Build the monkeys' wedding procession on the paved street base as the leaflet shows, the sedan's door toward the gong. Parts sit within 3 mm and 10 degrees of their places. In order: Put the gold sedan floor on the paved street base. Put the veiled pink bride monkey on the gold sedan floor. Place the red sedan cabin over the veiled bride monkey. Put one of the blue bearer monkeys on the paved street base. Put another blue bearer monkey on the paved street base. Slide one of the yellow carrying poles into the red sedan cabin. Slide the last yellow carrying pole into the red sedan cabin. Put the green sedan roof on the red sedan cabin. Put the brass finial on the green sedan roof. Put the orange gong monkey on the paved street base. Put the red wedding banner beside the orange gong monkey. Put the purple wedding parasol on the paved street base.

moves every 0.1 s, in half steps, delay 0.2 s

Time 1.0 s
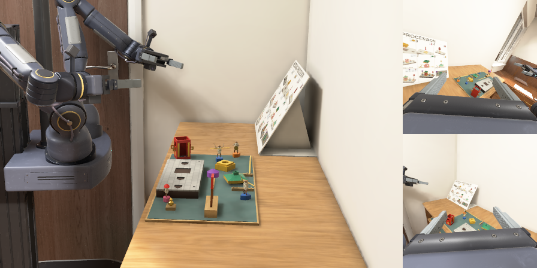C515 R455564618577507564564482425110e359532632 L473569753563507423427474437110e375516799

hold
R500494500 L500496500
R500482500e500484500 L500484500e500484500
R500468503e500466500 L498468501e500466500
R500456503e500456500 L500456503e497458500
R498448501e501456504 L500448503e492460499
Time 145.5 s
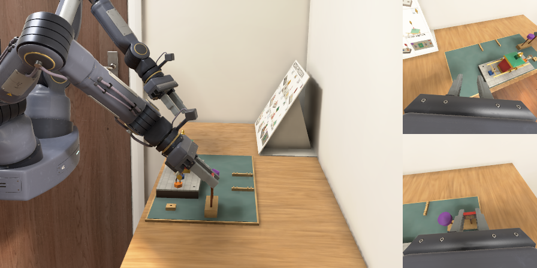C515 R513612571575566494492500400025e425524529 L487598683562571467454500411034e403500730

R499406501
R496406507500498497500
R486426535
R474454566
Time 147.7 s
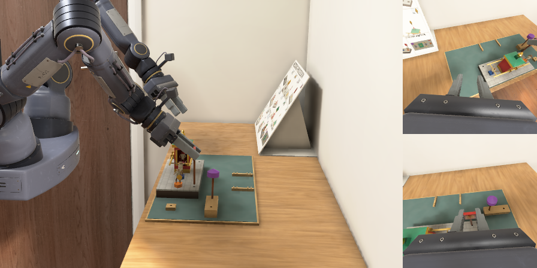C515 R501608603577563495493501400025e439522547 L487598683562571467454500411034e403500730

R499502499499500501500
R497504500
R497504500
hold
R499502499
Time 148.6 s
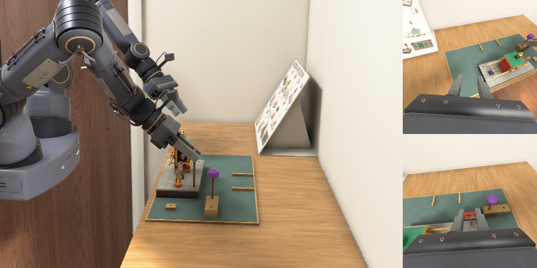C515 R501609603577564495493500400025e440523547 L487598683562571467454500411034e403500730

R500508500
R501508501
R499506501
R499506501
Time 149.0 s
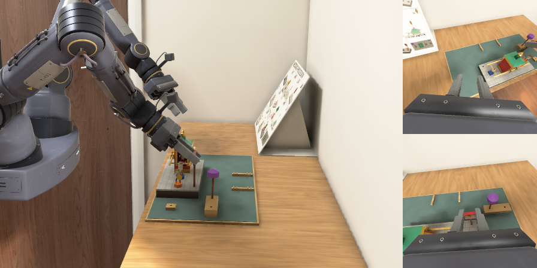C515 R501611603577564495493500400025e441524548 L487598683562571467454500411034e403500730

R497506500
hold
hold
hold
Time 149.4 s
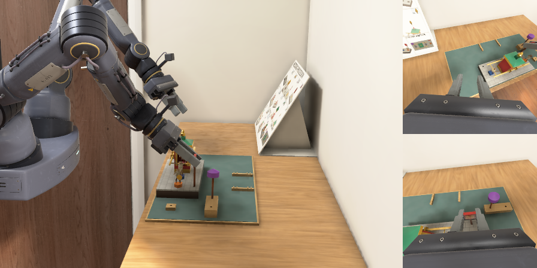C515 R501613603577564495493500400025e442525548 L487598683562571467454500411034e403500730

R500498500500500500510
R500498500500500500509
hold
R497498500
hold
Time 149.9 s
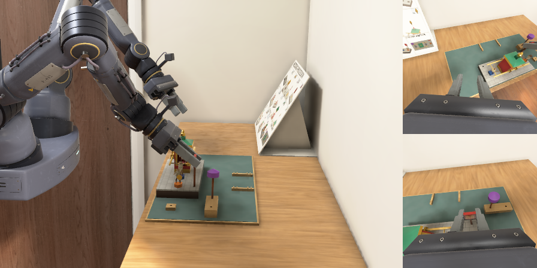C515 R501613603577564495493500400025e442525548 L487598683562571467454500411034e403500730

hold
hold
hold
hold
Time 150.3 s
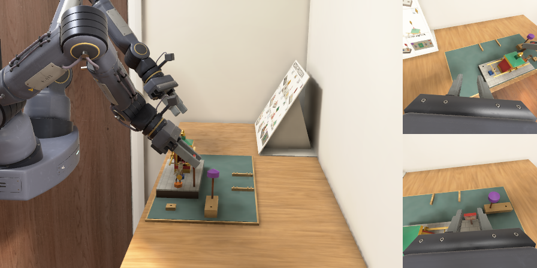C515 R501613603577564495493500400034e442525548 L487598683562571467454500411034e403500730

hold
hold
hold
R482484501500500500512 L504492518501498499500
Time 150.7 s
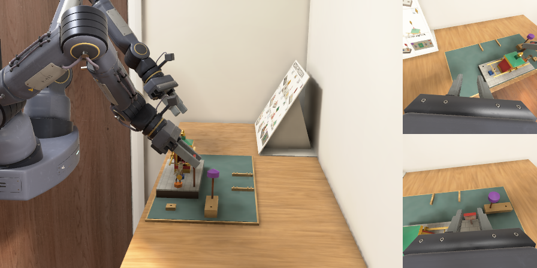C515 R501613603577564495493500400034e442525548 L487598683562571467454500411034e403500730

R463468502e479474492 L510484543500496497500
R448450503 L516482560500494497500
R446438499500498500500 L520482570500492500500
R472438477 L520482567500492500500
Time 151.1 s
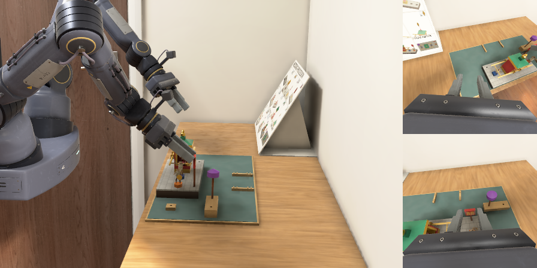C515 R495606604577564495493500400035e437520547 L489596691564571469456500410034e400500731

R503448451500500503500 L516486557501492499500
R524474430500500503500 L508492531
R531498420501498501500 L501496510
R528530437
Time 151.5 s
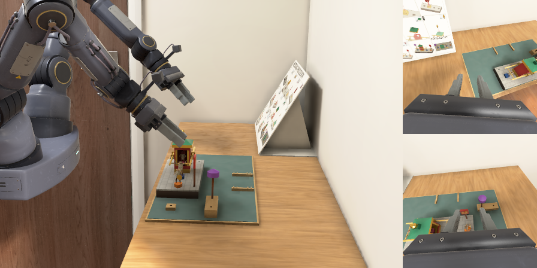C515 R494596595576565495494500400046e422509542 L493593703565571472460501408034e398499732

R525550462
R527552488
R527540496499500501500
R518520499
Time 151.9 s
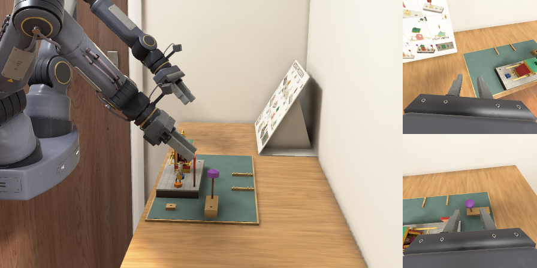C515 R500605585576565497495501400046e425516537 L493593703565571473461501408034e397499732

R506506500
hold
hold
hold
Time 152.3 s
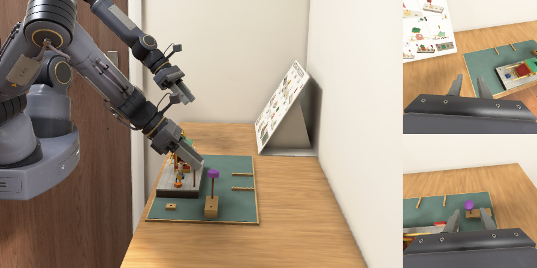C515 R503608585575566496495500400046e428519536 L493593703565571473461501408034e397499732

hold
hold
L497498497
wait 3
R510508499
R521518496
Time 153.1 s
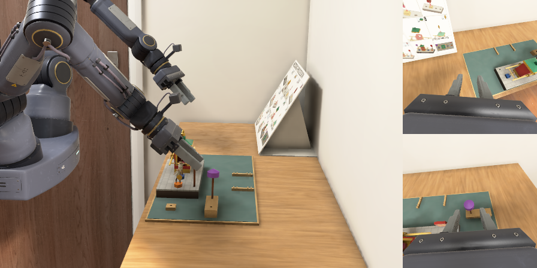C515 R503608585575566496495500400046e428519537 L493593703565571473461501408034e397499732

R524520496
R523518498
R518516499
R516514499
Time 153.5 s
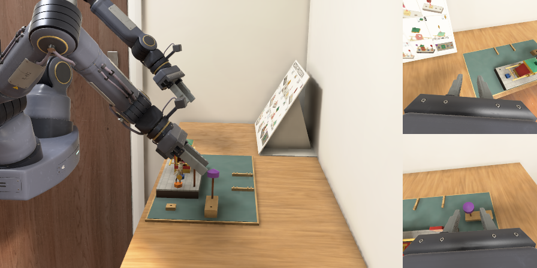C515 R507612585575566496495500400046e432523536 L493593703565571473461501408034e397499732

R513510499
R507508499501500499500
R503504500
hold
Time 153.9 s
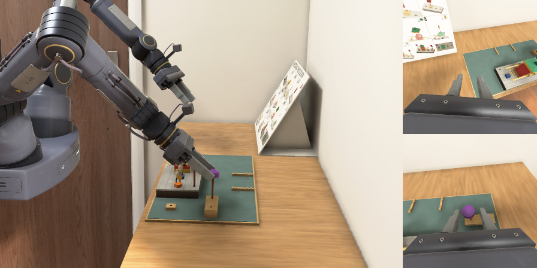C515 R511615585575566496495500400046e434526536 L493593703565571473461501408034e397499732

hold
R497498500500498500495
hold
hold
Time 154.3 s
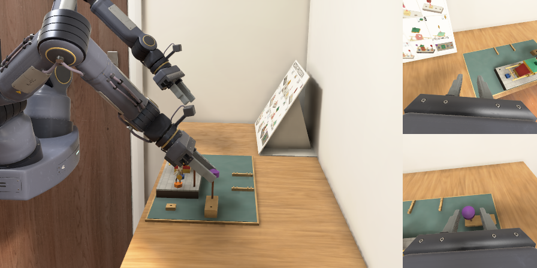C515 R511615585575566497495500400046e434527536 L493593703565571473461501408034e397499732

R499498499499500499495
hold
R497500500500500500495
hold
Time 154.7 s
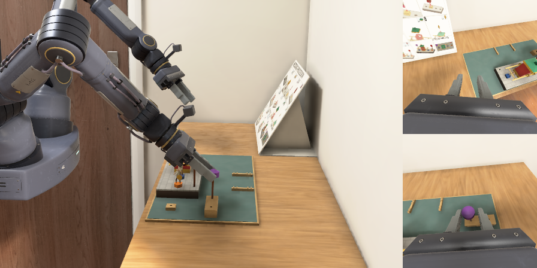C515 R511615585576565497496500400037e434527536 L493593703565571473461501408034e397499732

R499498501500500500495
hold
R499498499500500500496
hold
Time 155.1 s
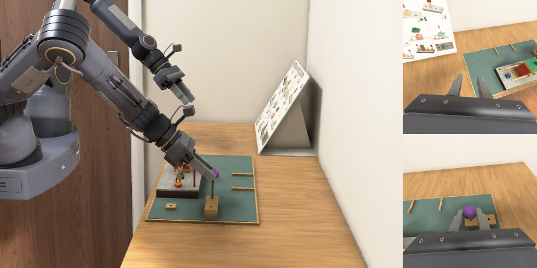C515 R511615585576565497496500400029e434527536 L493593703565571473461501408034e397499732

hold
hold
hold
R499478501e490490498
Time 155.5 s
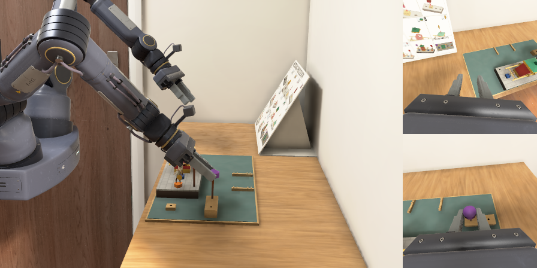C515 R511615585576565497496500400029e434527536 L493593703565571473461501408034e397499732

R499452501
R497428500
R497412500
R497402503
